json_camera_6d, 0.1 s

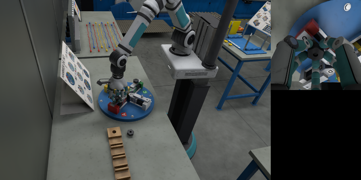R -104 44 1107, -8 78 62, 60 -46 65, 32, tips 0 -24 147, 23 -7 147, 13 19 146, -14 19 146, -23 -8 147. Base. Camera 835, 8 -78 -62
{"arm": {"position": [-0.104, 0.044, 1.107], "rotation": [-0.793, -0.427, 0.436, 0.605, -0.458, 0.652], "gripper": 0.032, "thumb": [0.000, -0.024, 0.147], "index": [0.023, -0.007, 0.147], "middle": [0.013, 0.019, 0.146], "ring": [-0.014, 0.019, 0.146], "little": [-0.023, -0.008, 0.147]}, "base": [0.000, 0.000, 0.000]}

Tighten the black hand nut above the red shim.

{"arm": {"position": [-0.104, 0.042, 1.106], "rotation": [-0.792, -0.427, 0.436, 0.605, -0.459, 0.651], "gripper": 0.032, "thumb": [0.000, -0.025, 0.147], "index": [0.024, -0.007, 0.147], "middle": [0.013, 0.020, 0.146], "ring": [-0.014, 0.020, 0.146], "little": [-0.024, -0.008, 0.147]}, "base": [0.000, 0.000, 0.000]}
